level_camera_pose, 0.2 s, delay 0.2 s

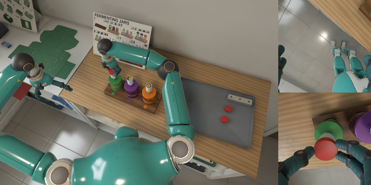R -213 861 588, -8 99 12, 82 14 -56, 33, tips 0 -25 146, 12 25 146, -12 25 146. L -453 747 398, 0 100 0, 98 0 19, 126, tips 0 75 145, 12 -74 147, -12 -74 147. Base. Camera 1088, -6 89 46, 100 7 0
R447715397492599512582514444033t500500500i500500500m500500500 L387687350500600500598500519126t500500500i500500500m500500500 B500500500

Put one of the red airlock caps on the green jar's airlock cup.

R446716398492599512582513444018t500510497i500493498m500490498
